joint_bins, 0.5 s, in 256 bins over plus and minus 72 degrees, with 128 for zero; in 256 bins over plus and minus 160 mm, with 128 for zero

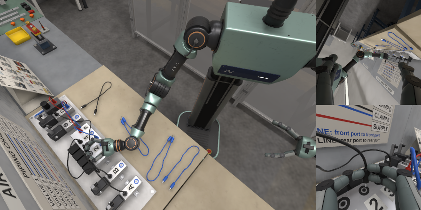R joints 10 23 61 109 58 9, 518 -649 922, 35 -93 -10, -92 -36 13, 5, tips 0 -16 131, 12 6 133, -12 6 133. L joints -14 51 116 -62 86 27, 302 188 1060, -23 -91 -35, 93 -10 -36, 126, tips 0 75 145, 12 -74 147, -12 -74 147. Torso joints 803. Base. Camera 673 -263 1780, -50 -10 -86, -23 97 2

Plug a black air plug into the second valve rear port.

129 127 123 120 128 139 0 128 128 128 128 128 128 128 128 128 128 128 128 128 128 128 255 128 128 128 128 128 128 128 128 128 128 128 128 128
